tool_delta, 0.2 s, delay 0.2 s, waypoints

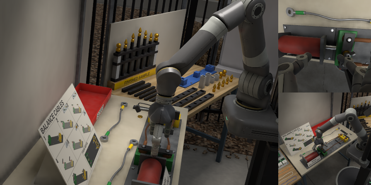R 166 784 1415, -2 99 -14, 15 14 98, 73, tips 0 -50 176, 30 124 157, 0 47 178, -30 125 157. Camera 1751, 5 38 93, 99 -13 0

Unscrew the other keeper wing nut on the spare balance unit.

R480531496499500501497t500500500i500500500m500497500r500501500
